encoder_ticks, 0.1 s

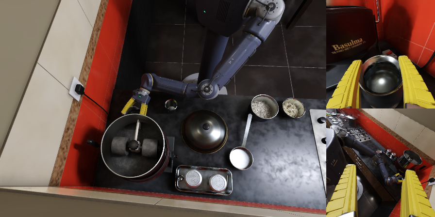R joints 12 115 30 127 -29 60 -61, 320 -211 649, 24 84 -49, 97 -18 17, 110. L joints 60 2 -88 71 15 -101 -52, 784 -33 110, 94 24 -24, 25 -97 0, 87. Camera 892 401 1157, -24 -29 -93, -66 75 -7
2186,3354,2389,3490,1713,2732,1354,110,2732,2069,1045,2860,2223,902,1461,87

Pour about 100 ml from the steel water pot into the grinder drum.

2187,3353,2388,3491,1712,2732,1354,110,2733,2069,1050,2866,2226,896,1458,78
